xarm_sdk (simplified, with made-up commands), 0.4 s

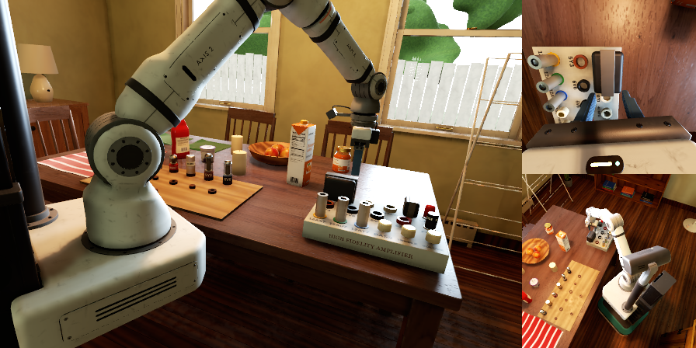R 645 -113 152, 1 -1 -100, 87 49 0, 48. Base. Camera -117 -536 400, 65 69 -32, 74 -67 6
arm.set_servo_cartesian([645.4, -113.3, 151.5, 179.8, 0.5, 119.3])
arm.set_gripper_position(369)
base.move(0.0, 0.0, 0.0)

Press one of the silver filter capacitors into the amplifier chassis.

arm.set_servo_cartesian([607.3, -19.8, 152.1, 179.7, 0.1, 122.6])
base.move(0.1, 0.1, 0.0)
